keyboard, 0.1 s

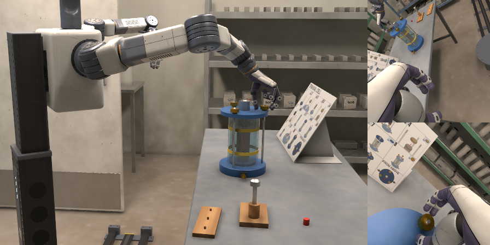R 297 327 1665, 0 100 0, 100 0 4, 41, tips 15 18 124, 24 75 125, 6 74 125, -10 41 62, -21 39 57. L -147 245 2276, 0 100 0, -37 0 93, 39, tips 15 -20 125, 23 -73 125, 7 -74 125, -10 -40 66, -21 -39 59. Base. Camera 577, 0 23 97, 100 0 0

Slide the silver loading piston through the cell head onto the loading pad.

R> r2 x2 little -1 0 1 L> x1
